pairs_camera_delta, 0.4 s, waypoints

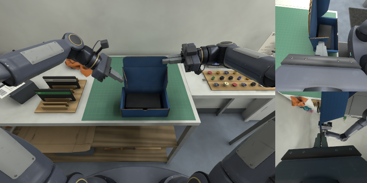R 111 -127 535, -99 9 14, 0 86 -51, 2. L -73 -54 576, 71 46 54, 1 76 -65, 0. Base. Head 0 49. Camera 1378, 0 -66 -76

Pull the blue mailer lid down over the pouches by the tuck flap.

R: position x=-1 y=+40 z=-20 rotation rx=+24.1 ry=+0.5 rz=+0.0 grip=-2 | L: position x=+3 y=+15 z=-9 rotation rx=+0.0 ry=+0.3 rz=-0.1 | base forward=+0 left=+0 turn_left=+0.0
